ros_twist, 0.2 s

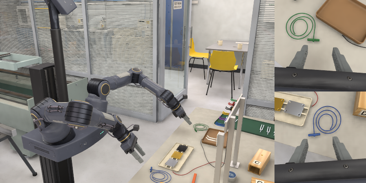R 464 13 890, 58 21 -78, 35 -94 1, 53. L 527 518 888, 54 35 -76, 54 -84 1, 53. Base. Camera 1021 -951 1634, -48 81 -34, 86 51 -2

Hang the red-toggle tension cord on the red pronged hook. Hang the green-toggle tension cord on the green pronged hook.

right_twist: {linear: {x: -0.018, y: 0.078, z: -0.070}, angular: {x: 0.00, y: 0.05, z: 0.06}}
right_gripper: {position: 0.053}
left_twist: {linear: {x: -0.001, y: 0.090, z: -0.078}, angular: {x: 0.03, y: -0.01, z: 0.20}}
left_gripper: {position: 0.053}
cmd_vel: {linear: {x: 0.000, y: 0.000}, angular: {z: 0.00}}
